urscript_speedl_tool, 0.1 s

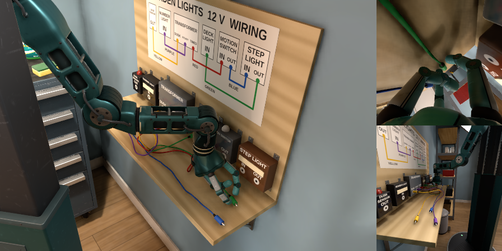R 139 681 659, 53 77 -36, 64 -64 -43, 34, tips 0 29 107, 21 12 152, -20 12 153. Base. Camera 690, 2 56 83, 100 -3 0

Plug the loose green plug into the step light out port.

speedl(in_tool([0.000, 0.000, 0.000, 0.00, 0.00, 0.00]), a=5)
rq_move(225)
set_thumb([0.000, 0.000, 0.000])
set_index([-0.070, -0.040, -0.070])
set_middle([0.070, -0.040, -0.080])
set_base([0.000, 0.000, 0.00])
